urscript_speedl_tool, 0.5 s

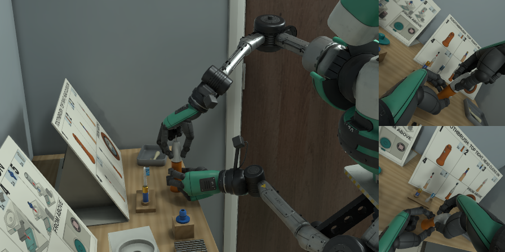R -35 450 1044, 0 100 1, -100 0 2, 18, tips 16 32 124, 23 63 125, 5 66 124, -10 43 56, -22 41 51. L -35 507 1039, -55 21 81, 82 0 57, 20, tips 16 -26 124, 25 -61 126, 7 -62 125, -10 -43 56, -22 -42 51. Base. Camera 562, 0 34 94, 100 1 0

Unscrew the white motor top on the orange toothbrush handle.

speedl(in_tool([-0.001, 0.001, -0.002, 0.00, 0.00, -1.59]), a=5) # right
rq_move(246) # right
set_thumb([-0.002, 0.002, -0.001]) # right
set_index([0.000, 0.000, 0.000]) # right
set_middle([0.000, 0.000, 0.000]) # right
set_ring([0.000, 0.000, 0.000]) # right
set_little([0.000, 0.000, 0.000]) # right
speedl(in_tool([0.000, 0.000, 0.000, 0.00, 0.00, 0.00]), a=5) # left
rq_move(241) # left
set_thumb([0.000, 0.000, 0.000]) # left
set_index([0.000, 0.000, 0.000]) # left
set_middle([0.000, 0.000, 0.000]) # left
set_ring([0.000, 0.000, 0.000]) # left
set_little([0.000, 0.000, 0.000]) # left
set_base([0.000, 0.000, 0.000])
